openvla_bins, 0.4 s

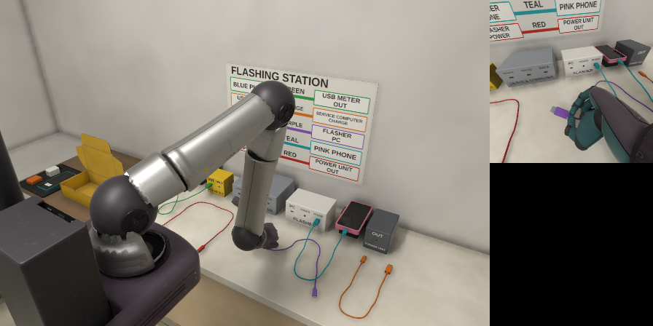R 33 238 1149, -32 44 84, 87 -21 45, 0, tips 17 39 106, 19 55 108, 6 45 64, -10 42 57, -22 42 52. Base. Camera 1723, -2 -88 -47

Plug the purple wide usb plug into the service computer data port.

129 114 148 128 175 157 0 128 129 127 129 128 128 128 128 127 128 129 127 128 128 128 128 128 128
